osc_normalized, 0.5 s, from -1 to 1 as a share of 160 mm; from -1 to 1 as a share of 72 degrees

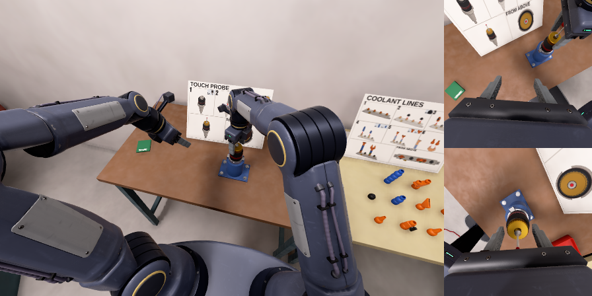R 520 39 185, 0 0 -100, 87 -49 0, 60. L 451 241 269, 41 -29 -87, -58 -82 0, 70. Base. Head 10 50. Camera 48 15 743, 63 11 -77, 18 -98 0

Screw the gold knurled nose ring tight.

[-0.002, 0.003, 0.293, 0.000, -0.005, 0.032, -0.26, 0.000, 0.000, 0.000, 0.000, 0.000, 0.000, -0.27, 0.000, 0.000, 0.000, 0.000, 0.000]
